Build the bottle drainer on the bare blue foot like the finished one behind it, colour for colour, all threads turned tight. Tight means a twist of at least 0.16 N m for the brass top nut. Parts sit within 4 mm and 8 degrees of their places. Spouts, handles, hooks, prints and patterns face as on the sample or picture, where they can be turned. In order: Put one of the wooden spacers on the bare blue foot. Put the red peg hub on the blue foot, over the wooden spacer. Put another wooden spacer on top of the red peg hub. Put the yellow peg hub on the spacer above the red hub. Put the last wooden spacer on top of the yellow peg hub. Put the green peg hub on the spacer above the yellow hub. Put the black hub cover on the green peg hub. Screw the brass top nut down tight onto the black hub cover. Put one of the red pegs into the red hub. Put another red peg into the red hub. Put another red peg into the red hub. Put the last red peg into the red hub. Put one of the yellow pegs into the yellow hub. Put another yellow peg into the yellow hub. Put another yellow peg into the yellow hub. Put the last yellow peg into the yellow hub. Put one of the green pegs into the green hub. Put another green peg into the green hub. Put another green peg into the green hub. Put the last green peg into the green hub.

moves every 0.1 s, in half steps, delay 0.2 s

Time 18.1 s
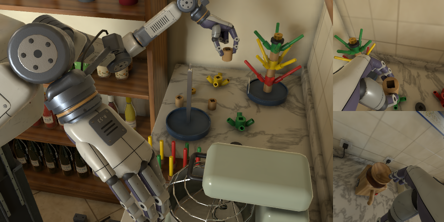C539 R486603334500600500582500442096t515488623i521606624m504606625r487607622l472604602e402598317 L549655528517582446405500470029t515476624i524432625m506431625r490458556l478459551e452665539

L413512538498534499500
L411530527500528500500
L419534497499520502500
L438528473499510502500
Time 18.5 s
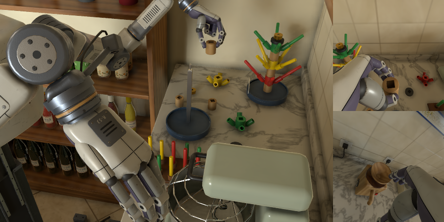C539 R486603334500600500582500442096t515488623i521606624m504606625r487607622l472604602e402598317 L532652530504582443400501495029t515476624i524432625m506431625r490458556l478459551e446669539

L460518464
L480508475
L493504491
hold
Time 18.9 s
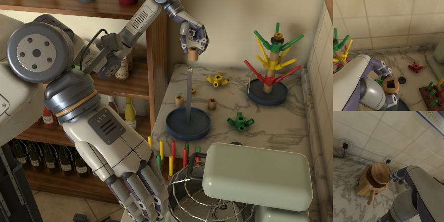C539 R486603334500600500582500442096t515488623i521606624m504606625r487607622l472604602e402598317 L520657525500582443400500501029t515476624i524432625m506431625r490458556l478459551e440675536

hold
hold
hold
L497510497504500500500
